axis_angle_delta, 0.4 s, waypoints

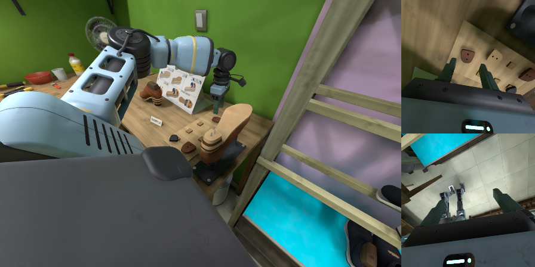R 368 -298 310, 0 0 -100, 0 -100 0, 110. L 565 470 87, 0 0 -100, -90 -43 0, 54. Base. Head 55 42. Camera 177 68 425, 43 60 -67, 82 -58 0

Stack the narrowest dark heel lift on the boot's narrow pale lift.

right position: 0.0 0.0 0.0
left position: 0.1 0.0 -6.0; rotation: 0.15 -0.92 -0.35 0.2
base: 0.0 0.0 0.0
head: -0.1 -0.1
